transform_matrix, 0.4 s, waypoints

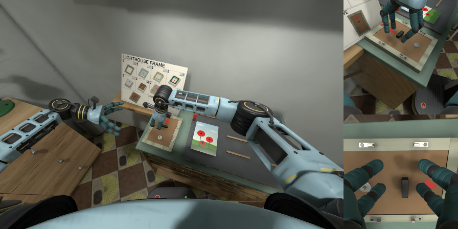R 473 70 64, 7 18 -98, 94 -35 1, 42, tips 19 -29 131, 19 29 131, -19 30 131, -19 -30 131. L 445 236 151, 12 -89 -44, -97 -21 16, 112, tips 19 88 117, 19 -88 117, -19 -88 118, -19 87 118. Base. Camera 128 1 602, 60 -1 -80, -1 -100 0
right matrix: 0.337 0.938 0.075 0.473 0.921 -0.346 0.179 0.070 0.193 0.009 -0.981 0.064; gripper: 0.042; thumb: 0.019 -0.029 0.131; index: 0.019 0.029 0.131; middle: -0.019 0.030 0.131; ring: -0.019 -0.030 0.131
left matrix: 0.229 -0.966 0.120 0.445 -0.405 -0.206 -0.891 0.236 0.885 0.156 -0.439 0.151; gripper: 0.112; thumb: 0.019 0.088 0.117; index: 0.019 -0.088 0.117; middle: -0.019 -0.088 0.118; ring: -0.019 0.087 0.118
base: 0.000 0.000 0.000

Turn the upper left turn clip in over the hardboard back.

right matrix: 0.301 0.938 0.172 0.489 0.815 -0.347 0.464 0.139 0.495 0.001 -0.869 0.060; gripper: 0.043; middle: -0.019 0.029 0.131; ring: -0.019 -0.029 0.131
left matrix: 0.229 -0.966 0.120 0.445 -0.406 -0.206 -0.890 0.237 0.885 0.155 -0.439 0.151; thumb: 0.019 0.089 0.117; index: 0.019 -0.089 0.118; middle: -0.019 -0.088 0.117; ring: -0.019 0.089 0.117
